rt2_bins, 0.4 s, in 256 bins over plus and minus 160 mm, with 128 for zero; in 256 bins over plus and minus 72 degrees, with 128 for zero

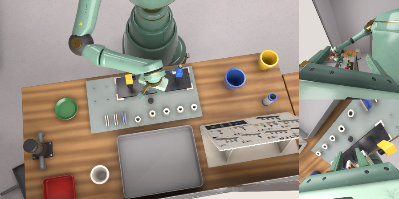R 455 -289 157, 3 1 -100, -80 -60 -3, 40. L 381 103 523, -26 -96 -7, -87 26 -42, 110. Base. Camera 794 -536 1367, -25 17 -96, 54 84 1

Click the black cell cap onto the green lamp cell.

0 129 119 65 128 131 119 163 128 128 128 128 128 128 0 128 128 128
